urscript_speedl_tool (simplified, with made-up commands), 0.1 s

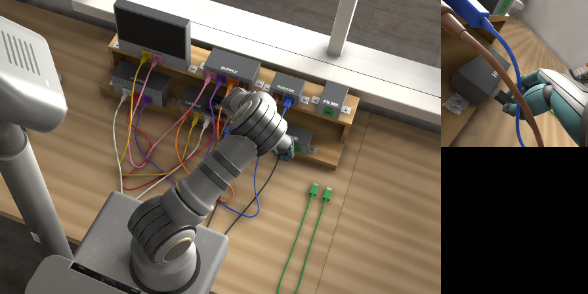R 206 1329 879, 10 99 6, 91 -7 -40, 9, tips 13 29 104, 19 52 105, 5 48 105. Base. Camera 2160, 3 83 56, 100 -4 0

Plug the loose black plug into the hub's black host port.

speedl(in_tool([0.023, -0.010, -0.005, 0.00, 0.00, 0.00]), a=5)
rq_move(255)
set_thumb([0.000, 0.000, 0.000])
set_index([0.000, 0.000, 0.000])
set_middle([0.000, 0.000, 0.000])
set_base([0.000, 0.000, 0.00])
